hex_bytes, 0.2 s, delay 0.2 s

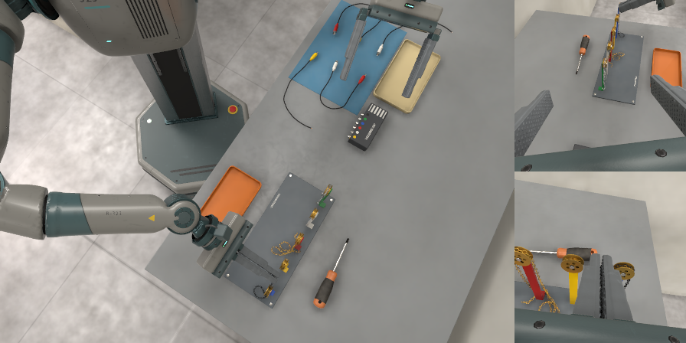R 38 831 1, 72 52 -45, -53 0 -85, 3. L 256 666 392, -24 62 -74, -97 -9 24, 128. Camera 1827, 1 96 28, 100 -1 0

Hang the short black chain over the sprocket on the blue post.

68C8248C2800800800FFF800800800800800800000
